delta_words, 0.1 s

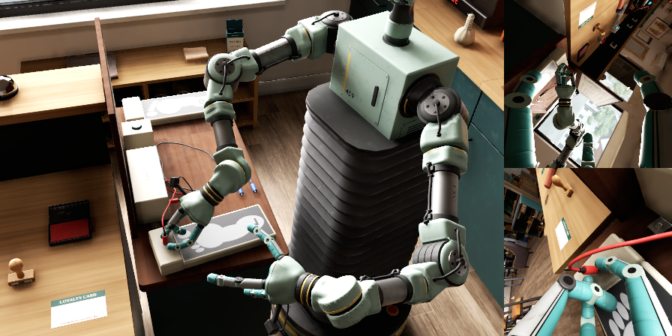R -188 1053 857, -70 60 -39, 50 80 33, 31, tips 0 28 103, 18 10 147, -18 10 146. L -1 891 656, -80 28 52, -59 -42 -69, 142, tips 0 82 147, 71 -41 147, -71 -41 147. Base. Camera 1122, 2 68 73, 100 -3 0

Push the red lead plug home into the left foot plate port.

R up 11 away 2 close 1t500500500i499500500m500499500 L right 0 tipaway 0 B500500500
